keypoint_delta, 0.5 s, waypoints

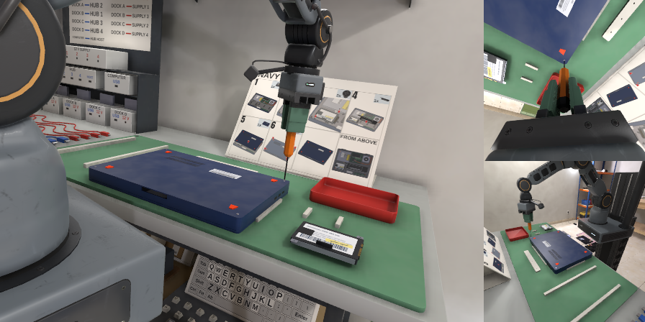R 118 97 667, 0 100 1, -23 -1 97, 18. Base. Camera 257, 3 27 96, 99 -12 0

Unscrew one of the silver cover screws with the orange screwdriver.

R500503498521500534482500468 B500500500
